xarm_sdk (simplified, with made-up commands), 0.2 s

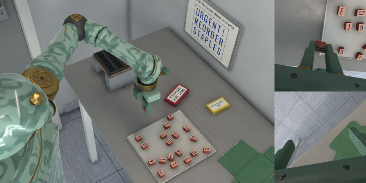R 467 -227 262, 0 0 -100, 0 100 0, 110. L 387 393 115, 1 -1 -100, 45 -89 1, 21. Base. Camera 365 -373 1066, -1 66 -75, 100 2 0
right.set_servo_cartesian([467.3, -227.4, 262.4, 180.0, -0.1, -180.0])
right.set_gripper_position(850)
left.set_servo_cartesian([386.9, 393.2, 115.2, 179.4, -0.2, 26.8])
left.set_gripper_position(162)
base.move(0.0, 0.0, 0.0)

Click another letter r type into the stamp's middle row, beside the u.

right.set_servo_cartesian([467.4, -227.5, 262.4, 180.0, -0.1, -180.0])
left.set_servo_cartesian([360.2, 449.8, 128.7, 179.7, 0.2, 48.8])
left.set_gripper_position(0)
